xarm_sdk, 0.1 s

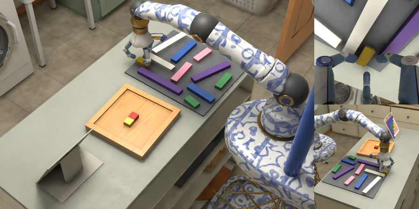R 680 7 43, 0 -1 -100, -5 100 -1, 48, tips 0 -32 133, 28 15 133, -28 16 132. Base. Camera -225 1037 1315, 41 -51 -75, -79 -62 -1
arm.set_servo_cartesian([679.5, 6.7, 43.4, -179.3, 0.1, -177.3])
arm.set_gripper_position(287)
arm.move_thumb(0.0, -31.9, 132.8)
arm.move_index(27.7, 15.5, 132.7)
arm.move_middle(-27.8, 16.4, 132.4)
base.move(0.0, 0.0, 0.0)

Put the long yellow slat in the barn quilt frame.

arm.set_servo_cartesian([679.6, 10.2, 30.1, -178.9, 0.4, -177.3])
arm.move_thumb(0.0, -32.0, 132.8)
arm.move_index(27.8, 15.5, 132.6)
arm.move_middle(-27.9, 16.5, 132.4)
